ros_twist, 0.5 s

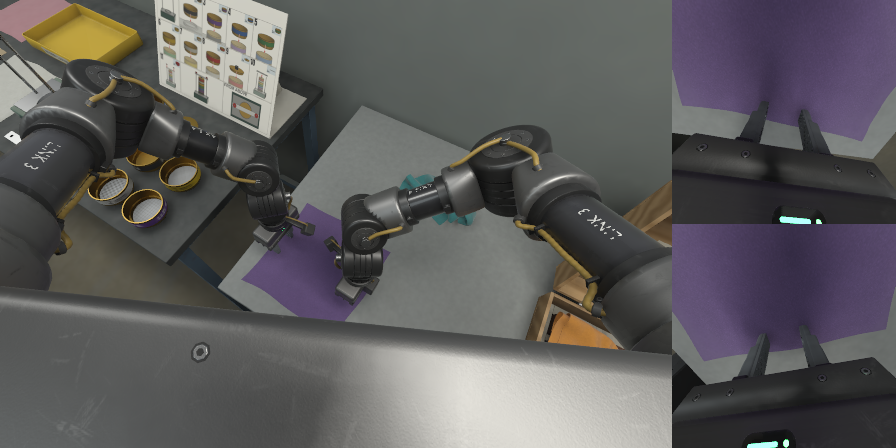R 326 -19 17, 0 0 -100, 88 -47 0, 43. L 433 178 17, 0 0 -100, -88 48 0, 43. Base. Head 6 63. Camera 113 7 771, 45 5 -89, 10 -100 0

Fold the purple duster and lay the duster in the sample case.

right_twist: {linear: {x: 0.001, y: 0.000, z: -0.010}, angular: {x: 0.00, y: 0.00, z: 0.00}}
right_gripper: {position: 0.043}
left_twist: {linear: {x: -0.001, y: 0.000, z: -0.010}, angular: {x: 0.00, y: 0.00, z: 0.01}}
left_gripper: {position: 0.043}
cmd_vel: {linear: {x: 0.000, y: 0.000}, angular: {z: 0.000}}
head: {pan: 0.00, tilt: 0.00}
